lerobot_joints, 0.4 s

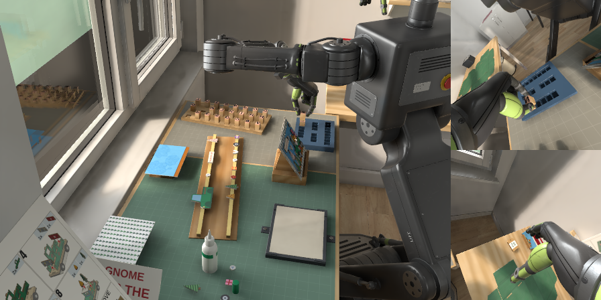R joints 105 54 -71 118 -101 97 -119, 448 -204 363, 0 0 -100, 100 0 0, 96, tips 15 -12 123, 21 106 124, 4 106 125, -13 107 122, -28 104 102. L joints 84 50 -103 115 114 -59 -72, 319 120 79, 1 0 -100, 56 83 1, 5, tips 15 -33 124, 16 -60 125, 7 -45 62, -10 -42 56, -22 -42 51. Torso joints 343. Base. Camera -885 923 853, 77 -33 -55, -39 -92 1
{"right_j1.pos": 104.7, "right_j2.pos": 53.7, "right_j3.pos": -70.6, "right_j4.pos": 117.6, "right_j5.pos": -100.9, "right_j6.pos": 97.0, "right_j7.pos": -119.0, "right_grip.pos": 100, "right_thumb_x.pos": 14.9, "right_thumb_y.pos": -12.0, "right_thumb_z.pos": 123.1, "right_index_x.pos": 21.1, "right_index_y.pos": 105.6, "right_index_z.pos": 124.2, "right_middle_x.pos": 3.9, "right_middle_y.pos": 106.3, "right_middle_z.pos": 125.3, "right_ring_x.pos": -12.6, "right_ring_y.pos": 106.7, "right_ring_z.pos": 121.6, "right_little_x.pos": -28.2, "right_little_y.pos": 104.4, "right_little_z.pos": 102.2, "left_j1.pos": 83.7, "left_j2.pos": 49.9, "left_j3.pos": -103.1, "left_j4.pos": 114.5, "left_j5.pos": 114.2, "left_j6.pos": -59.2, "left_j7.pos": -71.9, "left_grip.pos": 5, "left_thumb_x.pos": 15.5, "left_thumb_y.pos": -32.6, "left_thumb_z.pos": 124.2, "left_index_x.pos": 16.2, "left_index_y.pos": -60.4, "left_index_z.pos": 125.4, "left_middle_x.pos": 6.9, "left_middle_y.pos": -45.1, "left_middle_z.pos": 62.3, "left_ring_x.pos": -10.3, "left_ring_y.pos": -42.0, "left_ring_z.pos": 56.3, "left_little_x.pos": -21.9, "left_little_y.pos": -41.6, "left_little_z.pos": 51.1, "t1.pos": 342.9, "forward.pos": 0.0, "left.pos": 0.0, "turn_left.pos": 0.0}

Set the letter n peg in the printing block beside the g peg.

{"right_j1.pos": 104.7, "right_j2.pos": 53.7, "right_j3.pos": -70.6, "right_j4.pos": 117.6, "right_j5.pos": -100.9, "right_j6.pos": 97.0, "right_j7.pos": -119.0, "right_grip.pos": 100, "right_thumb_x.pos": 14.9, "right_thumb_y.pos": -12.0, "right_thumb_z.pos": 123.1, "right_index_x.pos": 21.1, "right_index_y.pos": 105.6, "right_index_z.pos": 124.2, "right_middle_x.pos": 3.9, "right_middle_y.pos": 106.3, "right_middle_z.pos": 125.3, "right_ring_x.pos": -12.6, "right_ring_y.pos": 106.7, "right_ring_z.pos": 121.6, "right_little_x.pos": -28.2, "right_little_y.pos": 104.3, "right_little_z.pos": 102.2, "left_j1.pos": 82.0, "left_j2.pos": 50.2, "left_j3.pos": -103.3, "left_j4.pos": 114.4, "left_j5.pos": 113.1, "left_j6.pos": -57.3, "left_j7.pos": -72.1, "left_grip.pos": 0, "left_thumb_x.pos": 16.4, "left_thumb_y.pos": -44.3, "left_thumb_z.pos": 120.9, "left_index_x.pos": 17.8, "left_index_y.pos": -48.9, "left_index_z.pos": 121.6, "left_middle_x.pos": 6.9, "left_middle_y.pos": -44.6, "left_middle_z.pos": 63.0, "left_ring_x.pos": -10.5, "left_ring_y.pos": -42.2, "left_ring_z.pos": 56.2, "left_little_x.pos": -21.2, "left_little_y.pos": -40.9, "left_little_z.pos": 51.6, "t1.pos": 342.9, "forward.pos": 0.1, "left.pos": 0.0, "turn_left.pos": 0.0}
